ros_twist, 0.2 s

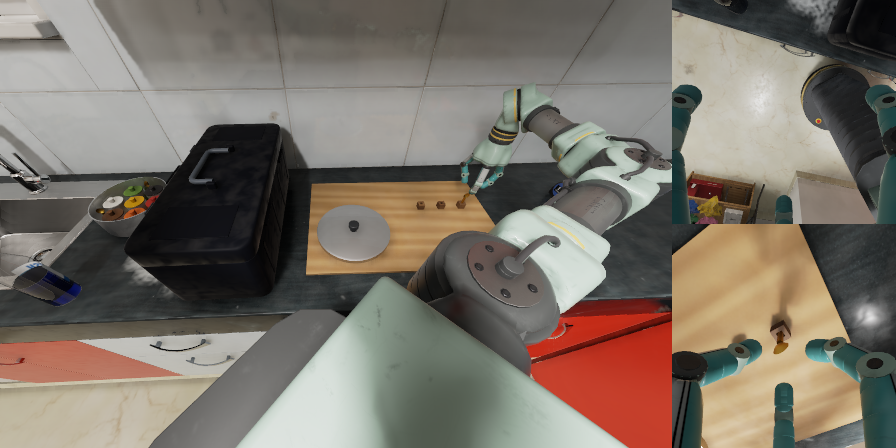R 131 -773 105, 0 0 -100, -96 28 0, 44, tips 0 -30 146, 26 15 146, -26 15 147. L 520 191 436, 0 0 -100, 0 -100 0, 142, tips 0 82 147, 71 -41 147, -71 -41 147. Base. Head -48 48. Camera 77 -61 549, 45 -50 -74, -74 -67 0

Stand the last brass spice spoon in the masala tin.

right_twist: {linear: {x: 0.001, y: -0.001, z: -0.053}, angular: {x: 0.00, y: 0.00, z: 0.00}}
right_gripper: {position: 0.044}
right_thumb: {thumb_x: 0.000, thumb_y: 0.000, thumb_z: 0.000}
right_index: {index_x: 0.000, index_y: 0.000, index_z: 0.000}
right_middle: {middle_x: 0.000, middle_y: 0.000, middle_z: 0.000}
left_twist: {linear: {x: 0.000, y: 0.000, z: 0.000}, angular: {x: 0.00, y: 0.00, z: 0.00}}
left_gripper: {position: 0.142}
left_thumb: {thumb_x: 0.000, thumb_y: 0.000, thumb_z: 0.000}
left_index: {index_x: 0.000, index_y: 0.000, index_z: 0.000}
left_middle: {middle_x: 0.000, middle_y: 0.000, middle_z: 0.000}
cmd_vel: {linear: {x: 0.000, y: 0.000}, angular: {z: 0.00}}
head: {pan: 0.00, tilt: 0.00}
